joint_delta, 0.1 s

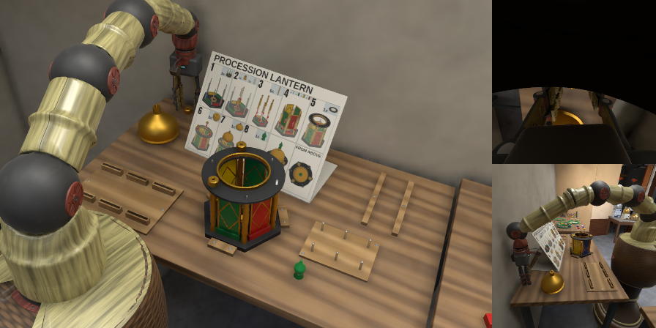R joints -25 66 13 40 0 60 6, 773 348 37, 0 0 -100, 32 -95 0, 46. Torso joints 241. Base. Camera -234 -559 929, 64 42 -65, 58 -81 4

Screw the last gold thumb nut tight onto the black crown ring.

R499503502500500494501500 B500500500
